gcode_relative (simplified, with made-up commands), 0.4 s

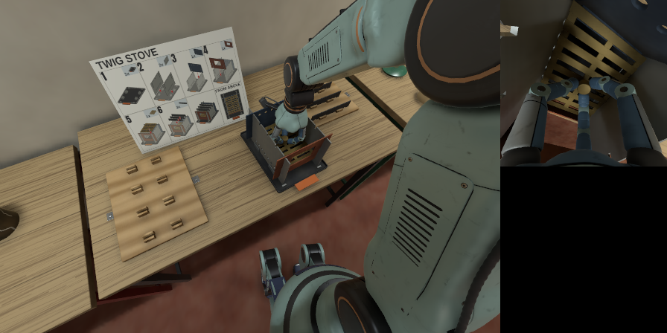R 424 40 65, 4 1 -100, 40 -92 1, 19, tips 0 -18 146, 16 10 147, -14 8 147. Camera 41 202 615, 47 -6 -88, -12 -99 0

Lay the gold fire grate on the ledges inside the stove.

G91 G1 X0.2 Y0.0 Z-0.6 A0.0 B0.0 C0.0 S31.4
M100 (thumb) 0.0 -6.2 0.4
M100 (index) 4.9 2.8 0.4
M100 (middle) -5.7 2.6 0.3
